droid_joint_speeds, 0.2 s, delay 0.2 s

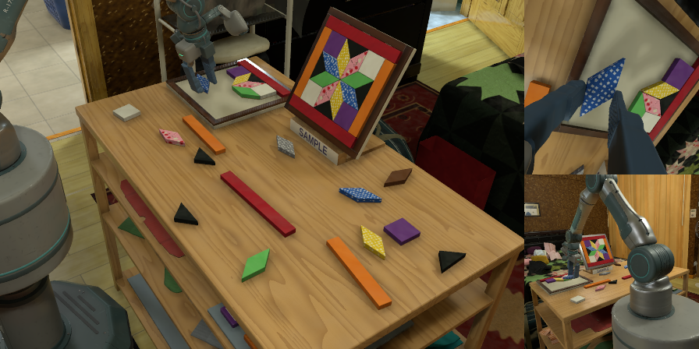R joints 12 33 103 4 28 80, 630 -117 81, 27 -2 -96, 96 -8 27, 38. Torso joints 79. Base. Camera -348 -1160 840, 60 52 -61, 66 -75 2

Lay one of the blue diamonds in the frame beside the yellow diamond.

[-0.15, 0.45, -0.75, -0.23, 0.26, 0.62, 0.62, 0.000, 0.000, 0.000, 0.00]
